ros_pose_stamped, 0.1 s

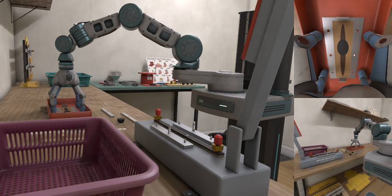R 599 -379 23, 0 0 -100, 59 -81 0, 137, tips 0 -78 158, 77 0 158, 0 77 158, -77 0 158. Camera 871 664 230, -54 -83 -15, -84 54 3
pose: {position: {x: 0.5989, y: -0.3793, z: 0.0230}, orientation: {x: 0.950, y: 0.312, z: 0.000, w: 0.001}}
gripper: {position: 0.1366}
thumb: {thumb_x: 0.0000, thumb_y: -0.0784, thumb_z: 0.1579}
index: {index_x: 0.0772, index_y: 0.0000, index_z: 0.1578}
middle: {middle_x: 0.0000, middle_y: 0.0771, middle_z: 0.1579}
ring: {ring_x: -0.0769, ring_y: 0.0000, ring_z: 0.1579}

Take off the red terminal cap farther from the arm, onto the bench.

pose: {position: {x: 0.5988, y: -0.3793, z: 0.0230}, orientation: {x: 0.950, y: 0.312, z: -0.001, w: 0.001}}
gripper: {position: 0.1418}
thumb: {thumb_x: 0.0000, thumb_y: -0.0799, thumb_z: 0.1576}
index: {index_x: 0.0802, index_y: 0.0000, index_z: 0.1571}
middle: {middle_x: 0.0000, middle_y: 0.0801, middle_z: 0.1572}
ring: {ring_x: -0.0808, ring_y: 0.0000, ring_z: 0.1575}
